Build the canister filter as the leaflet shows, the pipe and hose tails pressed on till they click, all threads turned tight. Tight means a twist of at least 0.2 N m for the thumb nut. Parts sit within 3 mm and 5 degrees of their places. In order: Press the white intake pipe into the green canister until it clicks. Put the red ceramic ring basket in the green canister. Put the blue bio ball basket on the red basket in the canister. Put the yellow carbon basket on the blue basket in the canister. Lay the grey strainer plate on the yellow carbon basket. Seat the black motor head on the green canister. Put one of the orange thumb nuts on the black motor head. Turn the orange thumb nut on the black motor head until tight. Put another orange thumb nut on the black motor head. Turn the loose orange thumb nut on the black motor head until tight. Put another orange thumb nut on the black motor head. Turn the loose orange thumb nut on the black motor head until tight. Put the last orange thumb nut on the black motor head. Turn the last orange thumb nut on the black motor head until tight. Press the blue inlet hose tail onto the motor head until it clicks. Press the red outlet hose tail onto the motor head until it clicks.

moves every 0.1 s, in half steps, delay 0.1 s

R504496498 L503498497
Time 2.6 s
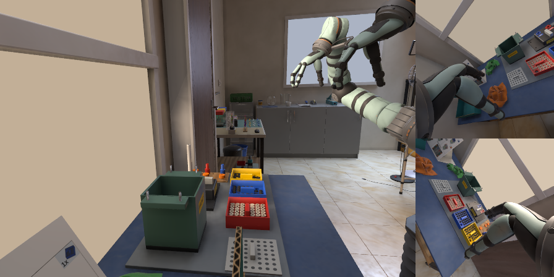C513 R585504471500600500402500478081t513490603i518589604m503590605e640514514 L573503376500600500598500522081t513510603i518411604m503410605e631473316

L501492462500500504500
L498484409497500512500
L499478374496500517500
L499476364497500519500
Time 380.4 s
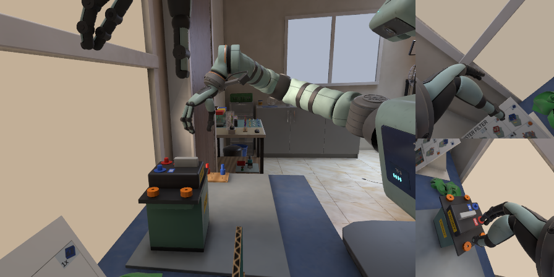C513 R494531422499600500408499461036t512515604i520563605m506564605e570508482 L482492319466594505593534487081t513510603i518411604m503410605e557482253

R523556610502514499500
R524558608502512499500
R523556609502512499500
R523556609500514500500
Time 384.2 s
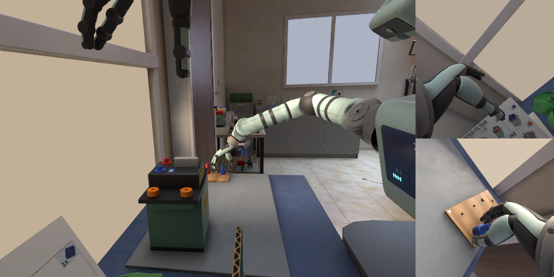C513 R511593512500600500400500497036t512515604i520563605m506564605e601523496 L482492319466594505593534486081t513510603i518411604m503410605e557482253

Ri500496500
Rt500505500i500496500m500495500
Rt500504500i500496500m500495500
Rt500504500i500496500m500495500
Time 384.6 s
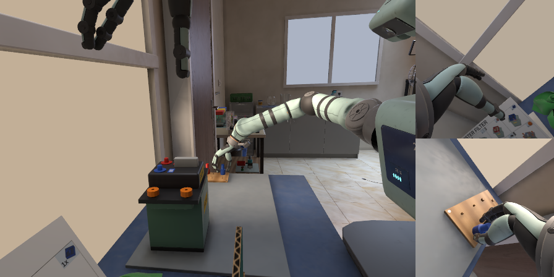C513 R511593512500600500400500497025t512521604i520559605m506558605e601523496 L482492319466594505593534486081t513510603i518411604m503410605e557482253

Rt500504500i500496500m500495500
Rt500504500i500496500m500495500
Rt500499500i500496500m499500500
Ri500496501m500501500
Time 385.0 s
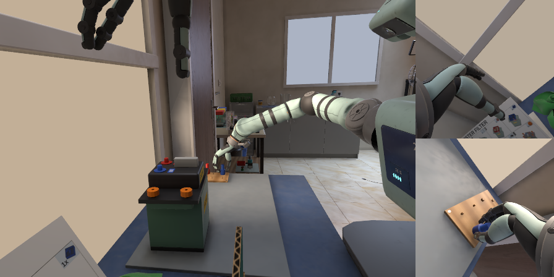C513 R511593512500600500400500497018t513523605i520554605m506554606e601523496 L482492319466594505593534486081t513510603i518411604m503410605e557482253

Ri500495500
Rt500503500i500500499m500498500
Rt501510498i500498499m500495499
Rt501513497i499498499m500494498
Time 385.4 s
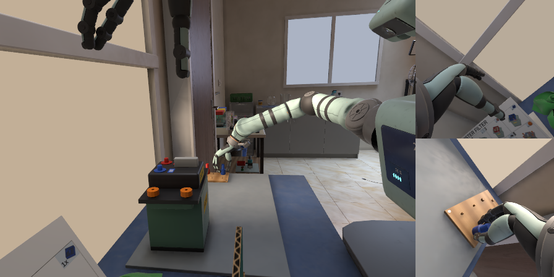C513 R511593512500600500400500497018t512523605i520552605m505553606e601523496 L482492319466594505593534486081t513510603i518411604m503410605e557482253

R501490497i499496499
R500464494t501512496i499494498m499493497e502482499
R497438484t501514496i499493498e505470496
R484424448m499492497e501468496
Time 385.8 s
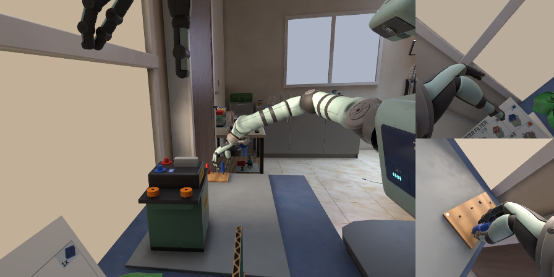C513 R511588511500600500400500497015t513525604i520552605m505553606e601521495 L482491319466594505593534487081t513510603i518411604m503410605e557481253

R470424413i499493498
R463422399t501515495m500492496
R462424397t501517494i499492497m500491496
R464424396t502519493i498491496m500490495
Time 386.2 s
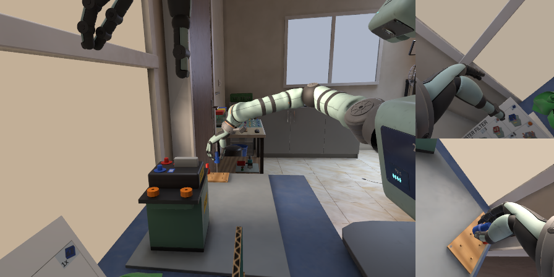C513 R504572493500600501400500497015t513525604i520552605m505553605e600515494 L482492319466594505593534486081t513510603i518411604m503410605e557482253

R464424396m500490496
R464426396i498491497
R462426397
R462426397
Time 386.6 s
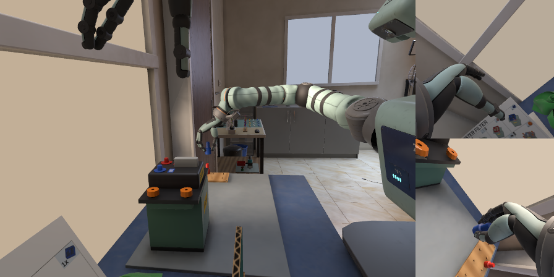C513 R496556471500600501400500497015t513525604i520552605m505553605e592514493 L482492319466594505593534486081t513510603i518411604m503410605e557482253

R464424396e424484471
R464424396
R464426396
R464426396
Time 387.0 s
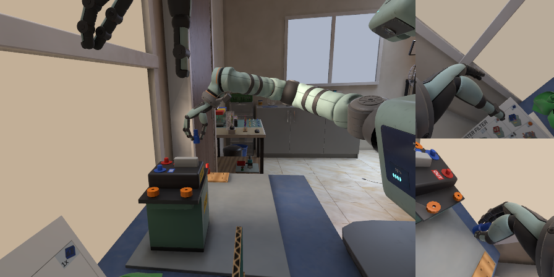C513 R487540448500600500400500497014t513526604i520552605m506553605e576511486 L482492319466594505593534487081t513510603i518411604m503410605e557482253

R464428396499500503500
R463442392
R462462388t500518494
R461500387
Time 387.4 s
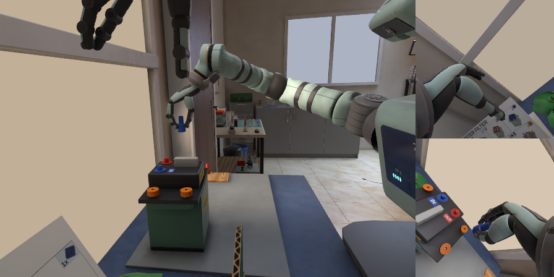C513 R478527424500600500400500497014t513526604i520552605m506553605e559505473 L482492319466594505593534487081t513510603i518411604m503410605e557482253

R460536391
R463564399
R469572409
R482546447
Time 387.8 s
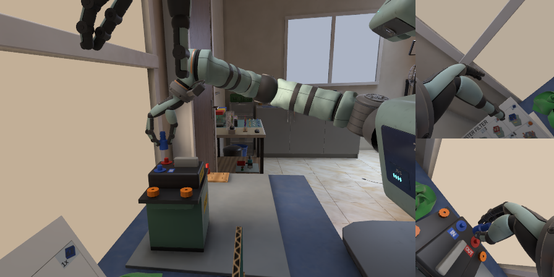C513 R469536400500600500400500497015t512525604i520552605m506553605e545506456 L482492319466594505593534487081t513510603i518411604m503410605e557482253

R497514486
R505502502
hold
hold
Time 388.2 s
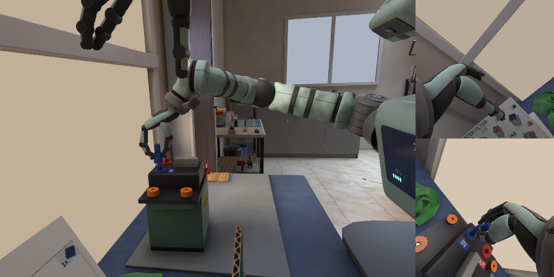C513 R468540396500600500400500497015t512525604i520551605m506553605e542509451 L482492319466594505593534487081t513510603i518411604m503410605e557482253

hold
R501498504
R502498506
hold
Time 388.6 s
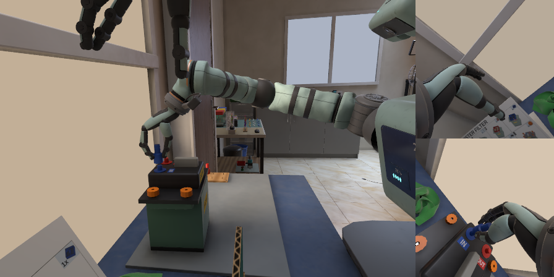C513 R468540396500600500400500497015t512525604i520551605m506553605e542509451 L482492319467594505593534487081t513510603i518411604m503410605e557482253

hold
hold
R504500501
R506504498
hold
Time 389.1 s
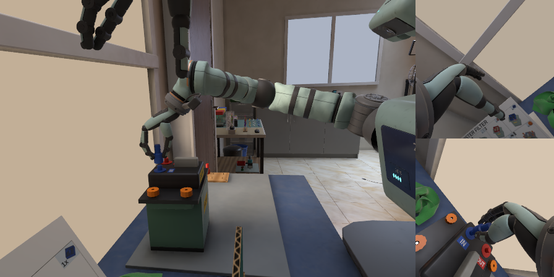C513 R468541396499600500400499497015t512525604i520551605m506553605e542510452 L482492319466594505593534487081t513510603i518411604m503410605e557482253

R504498501
hold
Rt502519494
hold
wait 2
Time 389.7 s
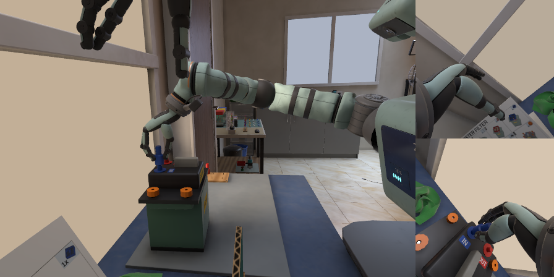C513 R468541396499600500400499497015t512525604i520552605m506553605e542510452 L482492319466594505593534487081t513510603i518411604m503410605e557482253

R504496501
hold
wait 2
R501498502
R501500502
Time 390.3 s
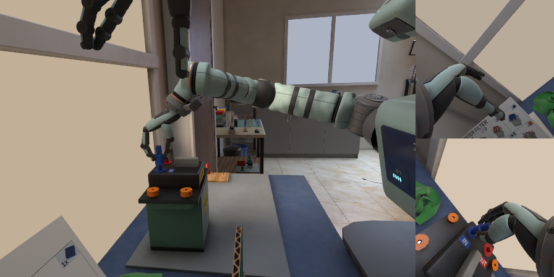C513 R469541396499600500400499497015t512525604i520552605m506553605e542510452 L482492319466594505593534487081t513510603i518411604m503410605e557482253

R503502501
R503504501
R503504501
R503504501
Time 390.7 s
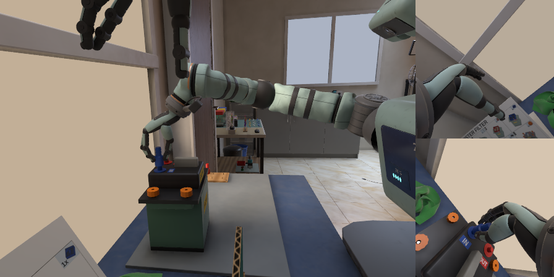C513 R468542396499600500400499497015t512525604i520552605m506553605e542510452 L482492319466594505593534487081t513510603i518411604m503410605e557482253

R503502501
hold
hold
R503500501t503522491i498489496m499488494
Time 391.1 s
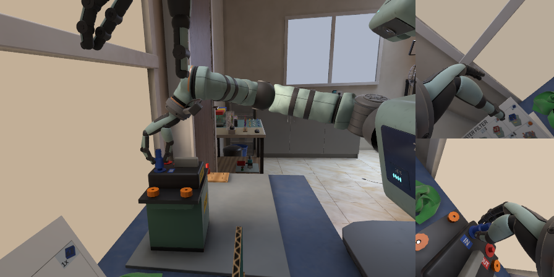C513 R468543396499600500400499497015t512525604i520552605m506553605e542511452 L482492319466594505593534487081t513510603i518411604m503410605e557482253

R503504501t504526489i498487495m499486493
R503504501t504527488
R503504501
R503508501
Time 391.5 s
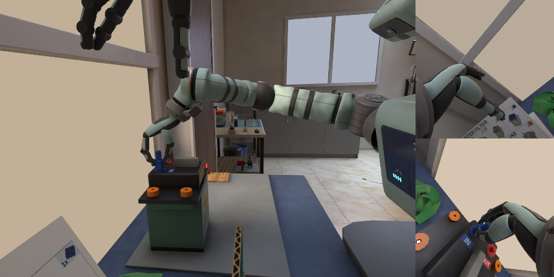C513 R468545396499600500400499497014t513526604i520552605m505553605e542511452 L482492319466594505593534487081t513510603i518411604m503410605e557482253

R501510502
R500514500
R498520501
R498526501
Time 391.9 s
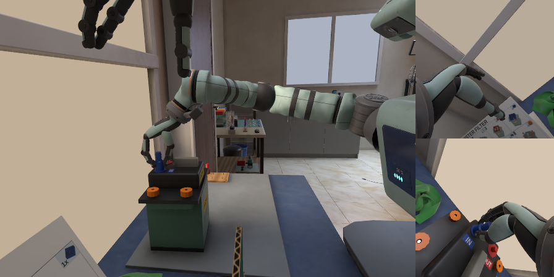C513 R468546396499600500400499497013t513526604i520551605m505552604e542512452 L483491319466594505593534487081t513510603i518411604m503410605e557482253

R496528501
R496528501
hold
hold
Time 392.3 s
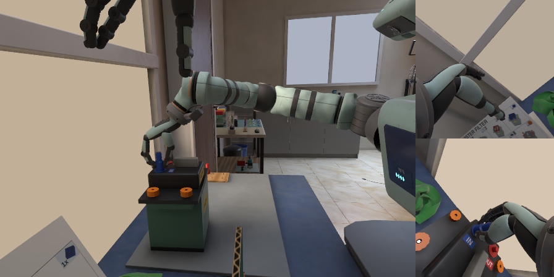C513 R468546396498600500400498497013t513525604i520550604m505552604e541513452 L483491319466594505593534487081t513510603i518411604m503410605e557482253

R501512502
R503498503
R503492503
R504490501
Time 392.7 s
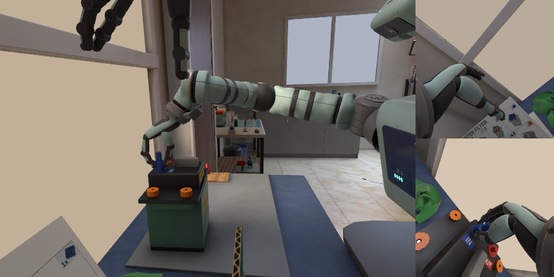C513 R468546396500600500400500497014t513525604i520551605m505552604e542513452 L482492319467594505593534487081t513510603i518411604m503410605e557482253

R504490501500502500500
hold
hold
hold
Rt502522492i498491497m500490496
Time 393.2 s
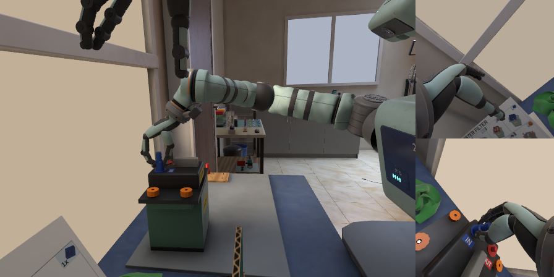C513 R468545396500600500400500498014t513525604i520551605m505552605e542512452 L482492319466594505593534487081t513510603i518411604m503410605e557482253

Rt500508498i499497499m500496499
Rt500499500i500501500m500501500
Rt500499500i500501500
Rt500498500i500502500m500502500
Rt500498500i500502500m500502500
Rt500495500i500506500m500505500
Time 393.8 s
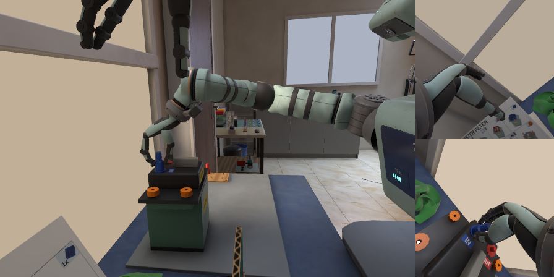C513 R468544396500600500400500498019t513523604i520553605m505554605e542511452 L482492319466594505593534487081t513510603i518411604m503410605e557482253

Rt500492500i500509500m500509500
Rm500507500
Rt500496500m500505500
Ri500502500
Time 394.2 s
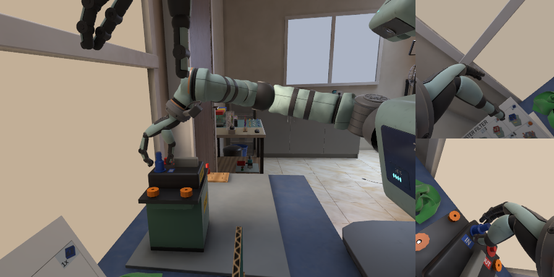C513 R468545396500600500400500498034t513516604i520562605m505563605e542511452 L482492319466594505593534487081t513510603i518411604m503410605e557482253

Ri500501500
hold
R503496501
R503490501
R503470501
R504450505
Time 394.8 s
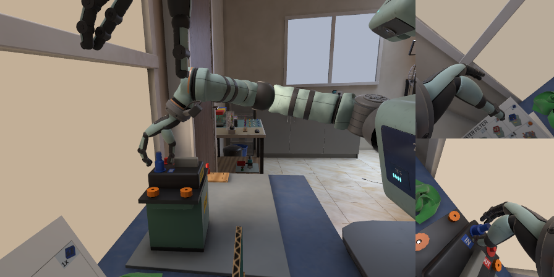C513 R468544396500600500400500498036t513515604i520563605m505564605e542511452 L482492319466594505593534487081t513510603i518411604m503410605e557482253

R508448523
R514462548500502500500
R522492581500504500500
R526520607500504500500
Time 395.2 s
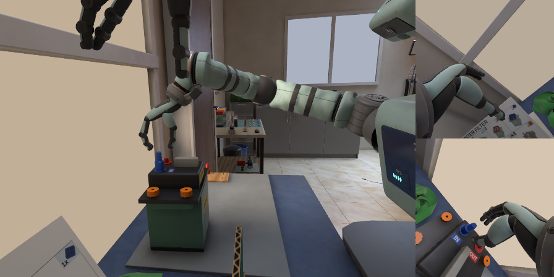C513 R469535401500600500400500499036t513515604i520563605m505564605e544507455 L482492318466594505593534487081t513510603i518411604m503410605e557482253

R528536619500504500500e553518579
R528540619500504500500e560522577
R530542617500506500500
R528544613
